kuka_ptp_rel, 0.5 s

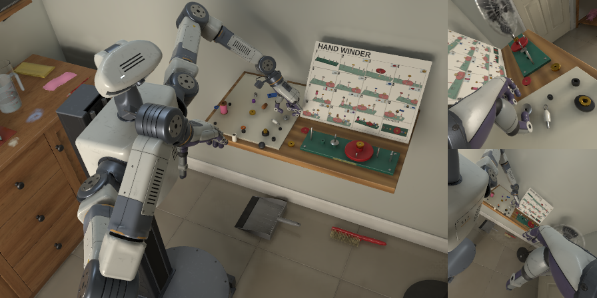R joints -67 130 126 118 -49 89 -172, 299 -118 458, -1 0 -100, 18 98 0, 96, tips 15 -12 123, 21 106 124, 4 106 125, -13 107 122, -28 104 102. L joints 54 112 -92 105 133 -22 -46, 330 563 35, -1 -9 -100, -99 11 0, 22, tips 17 -21 107, 17 -73 107, 6 -43 75, -10 -40 66, -22 -40 59. Torso joints 694. Base. Camera 680 -744 1186, -32 64 -70, 93 36 -9

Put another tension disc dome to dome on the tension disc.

R: PTP_REL {A1 0.06, A2 0.04, A3 0.01, A4 0.03, A5 0.02, A6 -0.01, A7 0.08}
L: PTP_REL {A1 0.71, A2 -0.06, A3 -1.71, A4 -0.15, A5 0.55, A6 0.93, A7 -1.15}
L: GRIP(22.3)
